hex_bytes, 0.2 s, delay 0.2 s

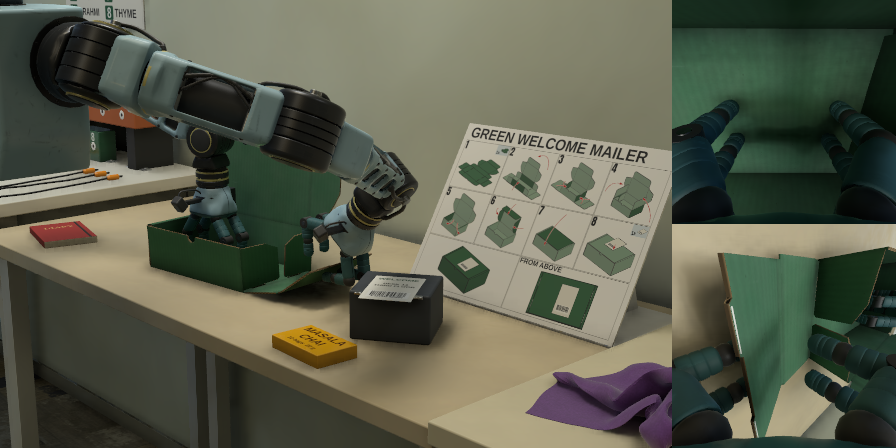R -28 477 1690, -49 75 45, -55 -67 51, 36, tips 19 -26 111, 19 26 111, -19 26 111, -19 -26 111. L -224 507 1870, 0 100 0, -74 0 68, 83, tips 19 50 132, 19 -49 132, -19 -49 132, -19 47 132. Base. Camera 524, 0 23 97, 100 1 0

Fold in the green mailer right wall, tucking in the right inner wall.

807936804800800800ACD8008008008008008008008008008008008008008008008008008003DF80081C8008007C57F48007C57F480083F7F5800800800
